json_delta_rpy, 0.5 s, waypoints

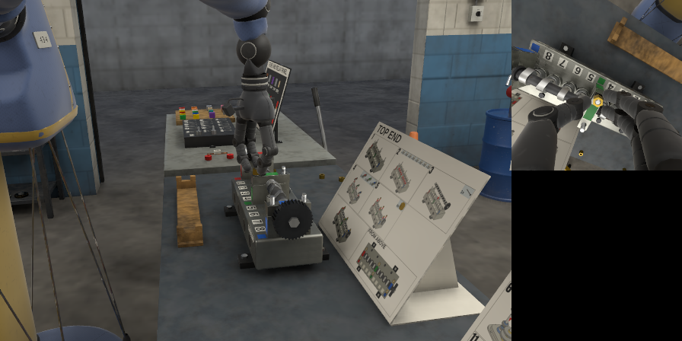R 676 -302 183, 1 0 -100, -45 89 0, 18, tips 0 -21 177, 15 19 178, -15 19 178. Base. Camera 561 -1335 513, 10 94 -31, 99 -11 -2

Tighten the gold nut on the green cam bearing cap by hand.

{"arm": {"position": {"x": 0.8, "y": 2.0, "z": -0.7}, "rotation": {"roll": -0.7, "pitch": 0.0, "yaw": 56.2}, "grip": 0.11, "thumb": {"thumb_x": 0.0, "thumb_y": 0.3, "thumb_z": -0.8}, "index": {"index_x": 0.0, "index_y": -0.1, "index_z": 0.1}, "middle": {"middle_x": 0.0, "middle_y": 0.1, "middle_z": -0.1}}}
